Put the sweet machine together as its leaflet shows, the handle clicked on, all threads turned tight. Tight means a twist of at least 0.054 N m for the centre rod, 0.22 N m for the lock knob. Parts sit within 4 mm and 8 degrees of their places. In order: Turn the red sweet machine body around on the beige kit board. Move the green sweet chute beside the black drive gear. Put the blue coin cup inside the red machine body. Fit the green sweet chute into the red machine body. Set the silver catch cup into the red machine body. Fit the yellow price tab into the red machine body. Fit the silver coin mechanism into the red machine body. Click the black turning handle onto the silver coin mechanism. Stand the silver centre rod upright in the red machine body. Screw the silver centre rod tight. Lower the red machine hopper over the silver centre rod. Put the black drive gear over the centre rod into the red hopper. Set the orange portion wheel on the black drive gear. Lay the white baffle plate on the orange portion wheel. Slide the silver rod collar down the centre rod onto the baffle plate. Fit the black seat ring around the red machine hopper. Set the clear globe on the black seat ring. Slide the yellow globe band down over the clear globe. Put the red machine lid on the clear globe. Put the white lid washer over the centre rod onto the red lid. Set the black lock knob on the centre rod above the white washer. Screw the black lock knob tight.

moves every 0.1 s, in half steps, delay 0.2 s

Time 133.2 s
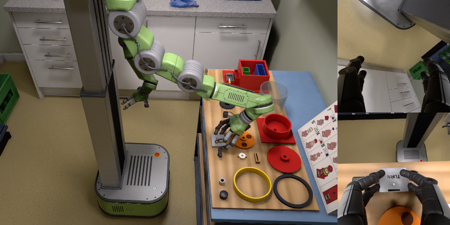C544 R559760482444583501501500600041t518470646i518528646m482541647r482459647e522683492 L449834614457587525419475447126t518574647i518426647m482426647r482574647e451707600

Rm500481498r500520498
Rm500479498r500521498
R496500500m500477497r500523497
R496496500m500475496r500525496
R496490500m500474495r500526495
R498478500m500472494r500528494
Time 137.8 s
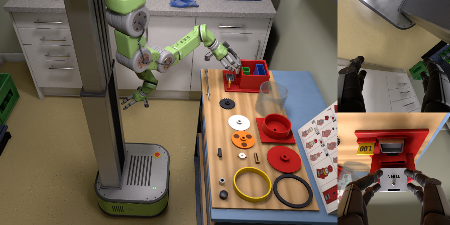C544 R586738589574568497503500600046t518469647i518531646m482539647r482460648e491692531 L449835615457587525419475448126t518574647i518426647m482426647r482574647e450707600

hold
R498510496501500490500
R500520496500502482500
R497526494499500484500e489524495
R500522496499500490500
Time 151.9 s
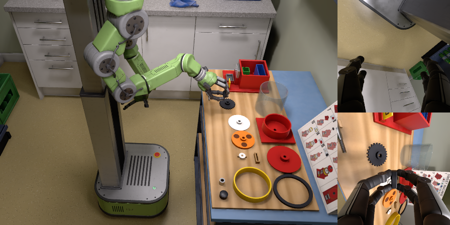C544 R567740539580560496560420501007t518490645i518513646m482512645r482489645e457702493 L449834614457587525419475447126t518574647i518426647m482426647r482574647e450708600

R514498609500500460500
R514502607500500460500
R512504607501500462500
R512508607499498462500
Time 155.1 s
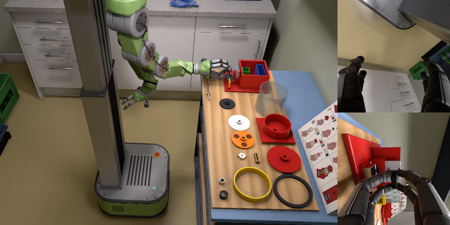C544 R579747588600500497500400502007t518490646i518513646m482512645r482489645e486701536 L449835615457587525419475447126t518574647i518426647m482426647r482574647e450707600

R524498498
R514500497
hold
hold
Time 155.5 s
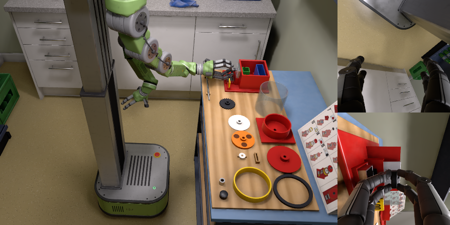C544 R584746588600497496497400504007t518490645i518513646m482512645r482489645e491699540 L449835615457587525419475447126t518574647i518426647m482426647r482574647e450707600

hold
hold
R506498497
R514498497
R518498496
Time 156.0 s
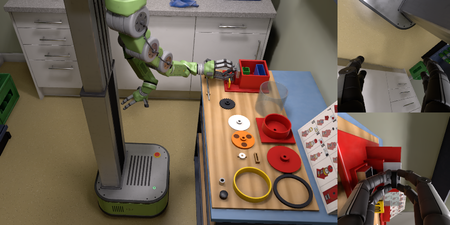C544 R585746588600498496498400504007t519490645i518513646m482512645r482489645e491699540 L449835615457587525419475447126t518574647i518426647m482426647r482574647e450707600

R522500496
R524500496
R528500495i500452463r500545465e524478518
R530500495
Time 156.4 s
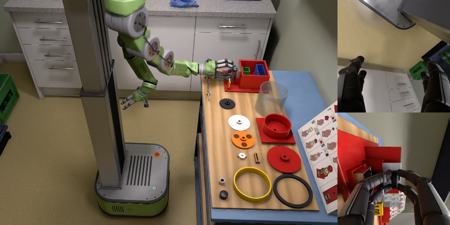C544 R586746588600497496497400504006t519491645i518514646m482512645r482490645e493697542 L448835615457587525419475447126t518574647i518426647m482426647r482574647e450707600

hold
R528500495
hold
hold
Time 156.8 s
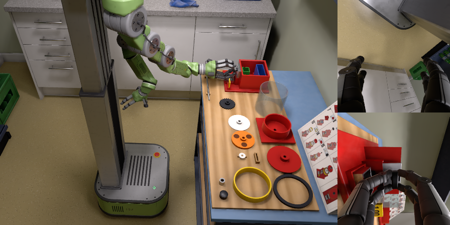C544 R586746588600497496497400504006t518492644i518514646m482513645r482490644e495695545 L448835615457587525419475447126t518574647i518426647m482426647r482574647e451707600

R522500496
R516498495
R508498495
R500500496
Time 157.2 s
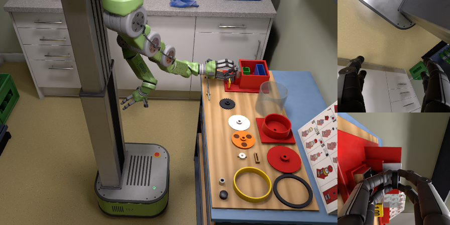C544 R586746588600497496497400504006t518492644i518514646m482513645r482490644e494696543 L448835615457587525419475447126t518574647i518426647m482426647r482574647e451707600

R494500497
R492500497
R492500497
R492498497
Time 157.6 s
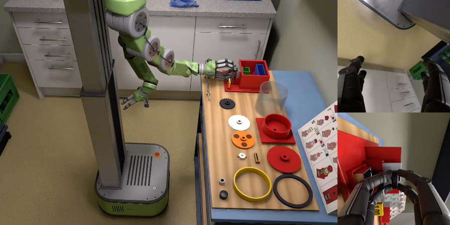C544 R586746588600498496498400504006t519491644i518514646m482513646r482490644e492698541 L449835615457587525419475448126t518574647i518426647m482426647r482574647e451707600

hold
R494498497
hold
hold
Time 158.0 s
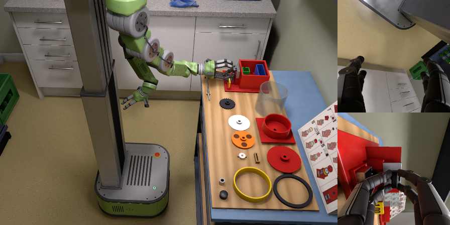C544 R585746588600497496498400504007t519491645i518514646m482512646r482490645e491698541 L449835615457587525419475447126t518574647i518426647m482426647r482574647e451707600

R496498498
R498498498t500526484i500461475m500462475r500537475
Rt500509496i500485494m500485494r500514494
Rt500499500i500500501m500500501r500500501
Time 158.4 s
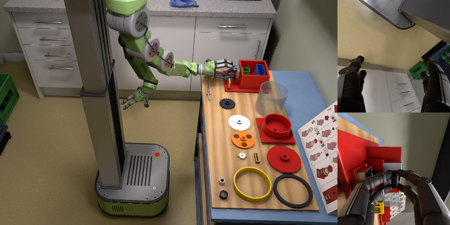C544 R585746588600497496497400504007t519491645i518514646m482512646r482489645e491698541 L449835615457587525419475447126t518574647i518426647m482426647r482574647e451707600

Rt500499500i500501500m500501500r500499500
Rt500499499i500501499m500501499r500499499
Rt500499499i500502499m500501499r500499499
Rt500495500i500505500m500505500r500495500
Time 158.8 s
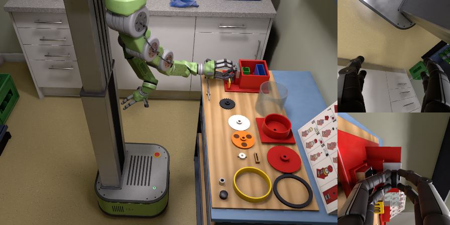C544 R585746588600498496498400504012t519488645i518516646m482515646r482486646e491698541 L449835615457587525419475447126t518574647i518426647m482426647r482574647e451707600

R500498498t500490500i500509500m500509500r500491500
Rt500491501i500506500m500507500
Rt500494501i500503500r500494501
Rr500494501
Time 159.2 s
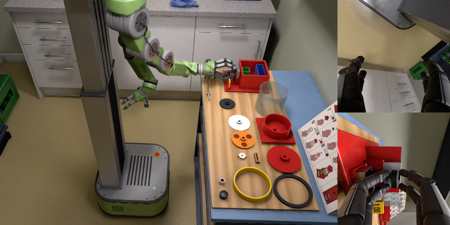C544 R585746588600498496498400504028t519479646i518523646m482522646r482481645e491698541 L449834615457587525419475448126t518574647i518426647m482426647r482574647e451707600

Rt500498501r500494502
Rm500500501
Rr500494502
Rr500494501
R498502496r500494501
R492496497r500494500
R482488498r500494500
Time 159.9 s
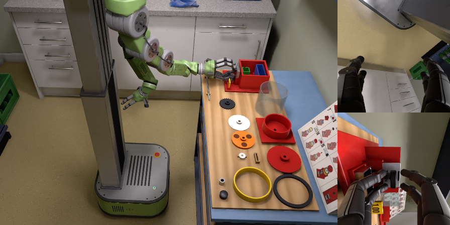C544 R585746588600498496498400504030t519477647i518523646m482523647r482478647e491698541 L449835614457587525419475447126t518574647i518426647m482426647r482574647e451707600

R466480497r500495500
R453476494500500502500t500503500i500498501m500497500r500503500e456528454
R455482492501500516500t500504499i500496499m500494498r500507498e455526444
R467488493503500534500t500513495i500483494m500481493r500521493 Le494502501
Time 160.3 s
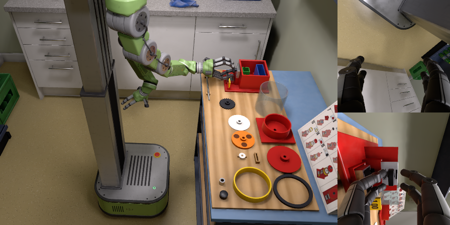C544 R580744588600498496499400504030t519477647i518523646m482523647r482473647e485702534 L449835615457587525419475447126t518574647i518426647m482426647r482574647e451707600

R475490494502500546500t500501500i500498500m500499500r500504500
R480494496503500552500t500505499i500492498m500493498r500507498
R480496496503500554500t500495502i500507503m500509503r500494503
R479496494503500554500t500497501
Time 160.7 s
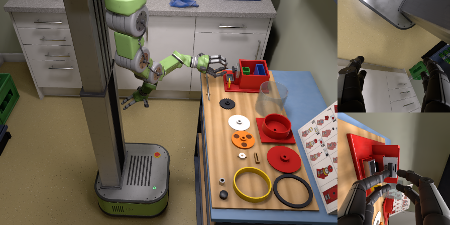C544 R573742587596529496529404502016t519483645i518515645m482514645r482484645e478703523 L449834614457587525419475447126t518574647i518426647m482426647r482574647e450708600

R479498494503502554500m500507502
R481498494503502556500
R481500492503500556500
R481498492503500556500
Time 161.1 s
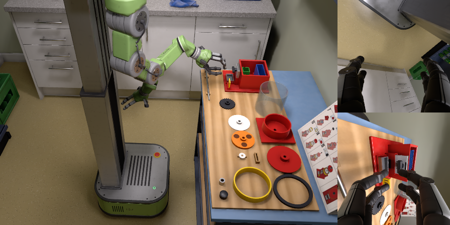C544 R568742586580559496559420500022t519481646i518519646m482519646r482481646e479699522 L449834614457587525419475447126t518574647i518426647m482426647r482574647e450708600

R483500491503502556500
R483500493503502556500
R483502493501502556500
R483502491501502556500
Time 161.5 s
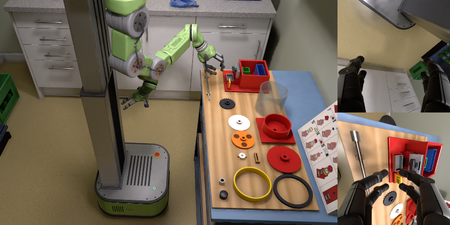C544 R563743585547588499588453499023t519480646i518519646m482520646r482481646e486693525 L449834614457587525419475447126t518574647i518426647m482426647r482574647e450708600

R483504491501502556500
R483506489503500552500
R481510490501500538500
R479514490500502520500
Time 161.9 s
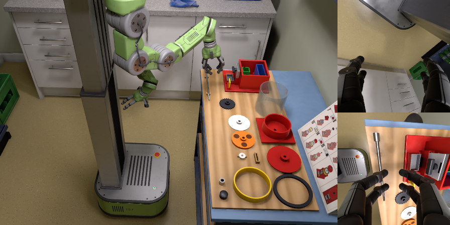C544 R559744584514599499599486499023t519480646i518520646m482520646r482481646e497685530 L449835615457587525419475447126t518574647i518426647m482426647r482574647e450708600

R483514493501502508500
R492512497
R498508498
R498508498
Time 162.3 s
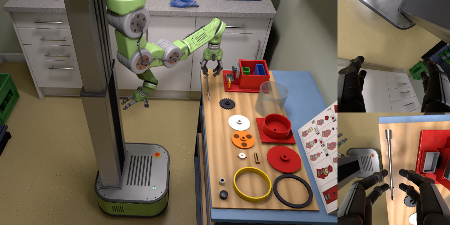C544 R555747582500600500600500498023t519480646i518520646m482520646r482481646e498684530 L449835615457587525419475447126t518574647i518426647m482426647r482574647e450708600

R498506498
R500504498
R500502498
R498502498
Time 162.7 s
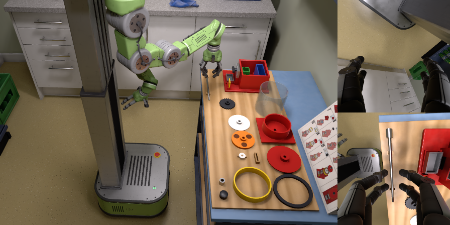C544 R555748583500600500600500498023t519480646i518520646m482520646r482481646e498685530 L449835615457587525419475447126t518574647i518426647m482426647r482574647e450708600

R498502498
hold
hold
hold
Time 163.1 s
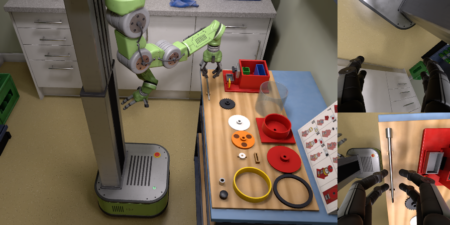C544 R555749582500600500600500498023t519480646i518520646m482520646r482481646e498685530 L449835615457587525419475447126t518574647i518426647m482426647r482574647e450708600

R498498498500476500500
R498496496500454500500
R498496496500446500500
R498498496500444500500
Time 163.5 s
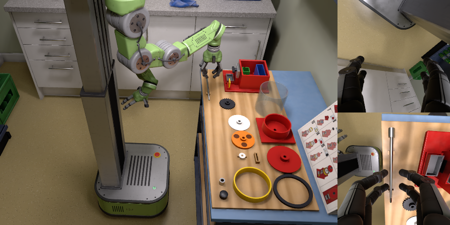C544 R555749582500600500598500519023t519480646i518520646m482520646r482481646e498685530 L449835615457587525419475447126t518574647i518426647m482426647r482574647e450708600

R498496496500444500500
R498496496500444500500
R498498496500446500500
R498496496500444500500
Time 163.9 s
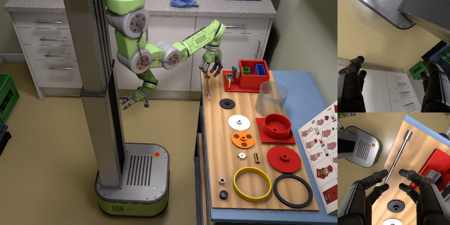C544 R555748582500600500582500557023t519480646i518520646m482520646r482481646e498686530 L449835615457587525419475447126t518574647i518426647m482426647r482574647e450708600

R498496496500444500500e500510500
R496498496500444500500
R498496496500446500500
R498496496500446500500
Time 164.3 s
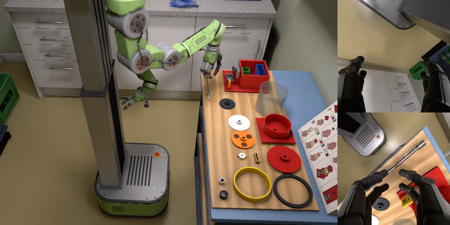C544 R555748581500600500553500585023t519480646i518520646m482520646r482481646e498688529 L449835615457587525419475448126t518574647i518426647m482426647r482574647e449708600

R498496496500444500500
R498498496498444500500
R498496496500444500500
R498496498500444500500
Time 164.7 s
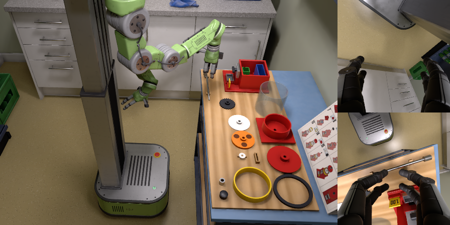C544 R555747581500600500515500599023t519480646i518520646m482520646r482481646e498689529 L449835615457587525419475447126t518574647i518426647m482426647r482574647e449708600

R498498496500446500500
R498496496500446500500
R498496496500444500500
R498496496500444500500
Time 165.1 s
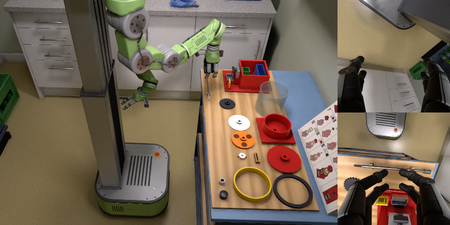C544 R555747581500600500475500597023t519480646i518520646m482520646r482481646e498690529 L449835615457587525419475447126t518574647i518426647m482426647r482574647e449708600

R498496496500444500500
R498496496500444500500
R498498496500444500500
R498496496500446500500
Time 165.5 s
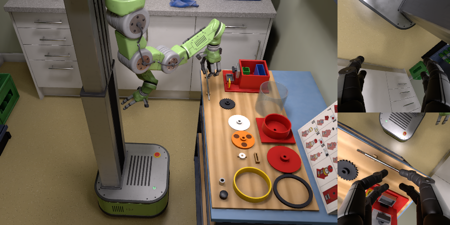C544 R554746580500600500442500581023t519480646i518520646m482520646r482481646e498691529 L449835615457587525419475447126t518574647i518426647m482426647r482574647e449708600

R498496496500446500500
R498496496500444500500
R498496496500444500500e500512500 Le502500500
R498496496500444500500
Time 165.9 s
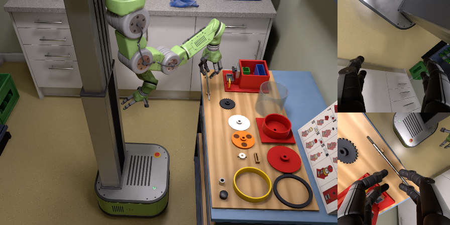C544 R554746580500600500412500547023t519480646i518520646m482520646r482481646e497692529 L449835615457587525419475447126t518574647i518426647m482426647r482574647e449708600

R498498496500444500500
R496498496500448500500
R495498492500458500500
R495500490500472500500
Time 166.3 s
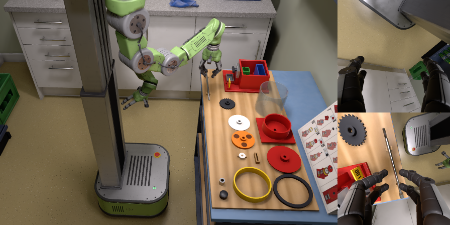C544 R554745579500600500400500510023t519480646i518520646m482520646r482481646e497694528 L449835615457587525419475447126t518574647i518426647m482426647r482574647e449708600

R495504492500486500500
R496510496
R498510498
R500508498
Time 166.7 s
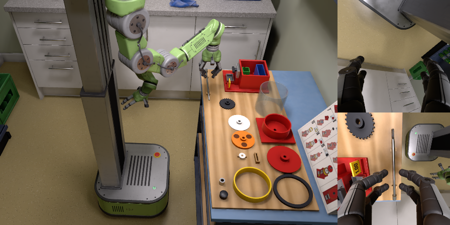C544 R553746578500600500400500500023t519480646i518520646m482520646r482481646e497695528 L449834614457587525419475447126t518574647i518426647m482426647r482574647e449708600

R500504498
R498504498
hold
R498502498
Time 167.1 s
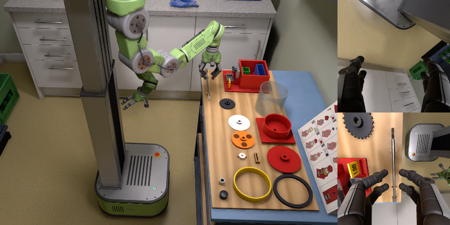C544 R553748578500600499400500501023t519480646i518520646m482520646r482481646e496695527 L449835615457587525419475447126t518574647i518426647m482426647r482574647e449708600

hold
hold
hold
R498516498
R498532498
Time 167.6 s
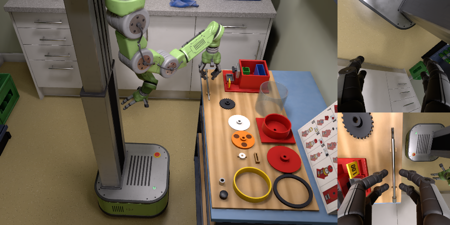C544 R553748578500600500400500501023t519480646i518520646m482520646r482481646e496695527 L449835615457587525419475447126t518574647i518426647m482426647r482574647e449708600

R500542496
R500542496502500500500
R500540498
R498534498
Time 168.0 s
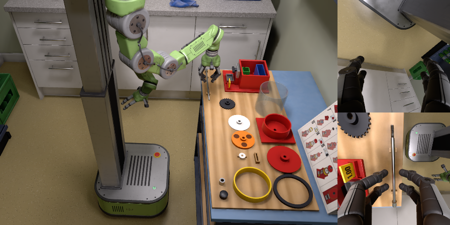C544 R553756578499600500400499501023t519480646i518520646m482520646r482481646e496697527 L449835615457587525419475447126t518574647i518426647m482426647r482574647e449708600

R498528498
R498520498
R498510498
hold
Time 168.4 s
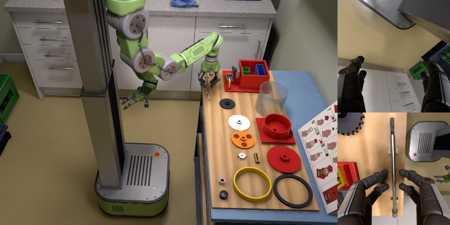C544 R553762578499600500400499501023t519480646i518520646m482520646r482481646e496699527 L449835615457587525419475447126t518574647i518426647m482426647r482574647e449708600

hold
Rt500502500i500498500m500498500r500502500
Rt500504500i500496500m500496500r500504500
Rm500495500
Rt500504500i500496500m500495500r500504500
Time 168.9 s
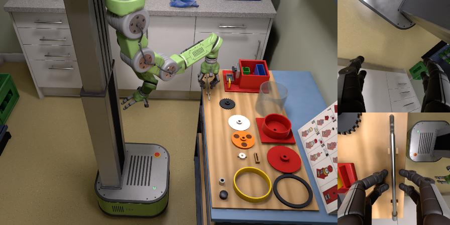C544 R553763578500600500400500501022t519481646i518519646m482519646r482481646e496699527 L449835615457587525419475447126t518574647i518426647m482426647r482574647e449708600

Rt500504500i500496500m500495500r500504500
Rt500504500i500496500m500495500r500504500
Rt500504500i500496500m500495500r500504500
Rt500504500i500496500m500495500r500504500
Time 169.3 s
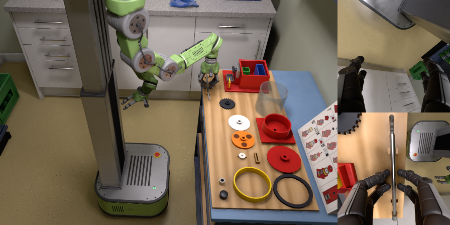C544 R553763578500600500400500501012t519486646i518514646m482514646r482486646e496699527 L449835615457587525419475447126t518574647i518426647m482426647r482574647e449708600

Rt500499500i500496500m500495500r500504500
Rt500504498i500493497m500492497r500507497
Rt500515492i500479489m500478488r500521489
Rt500525486i500468479m500466478r500534478
